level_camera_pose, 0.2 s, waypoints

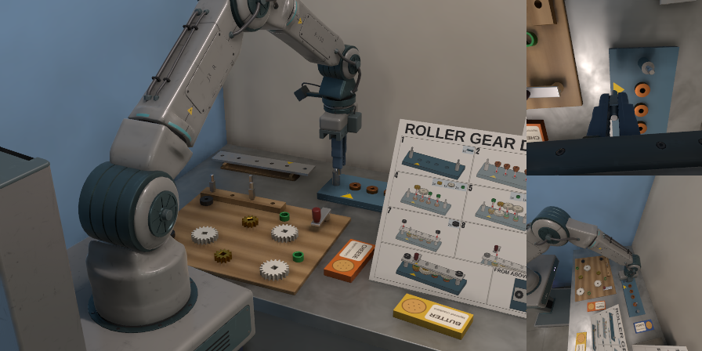R 133 662 1394, 0 100 0, 43 0 90, 9. Base. Camera 765, -2 44 90, 100 5 0
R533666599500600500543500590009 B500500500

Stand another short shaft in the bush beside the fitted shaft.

R547668598500600500543500590000
